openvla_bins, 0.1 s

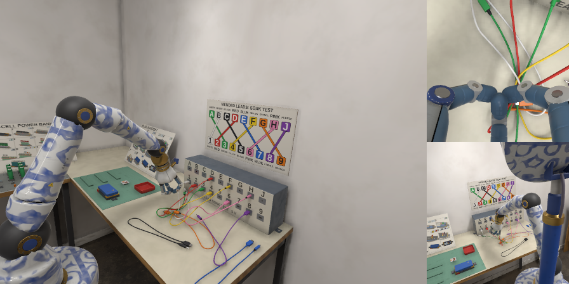R -193 231 1021, 13 83 54, 57 39 -73, 2, tips 0 -10 136, 10 9 135, 4 0 126. Base. Camera 561, 6 -97 -24

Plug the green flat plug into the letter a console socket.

122 135 114 127 141 131 0 128 128 127 130 129 128 129 127 128 128 128 128
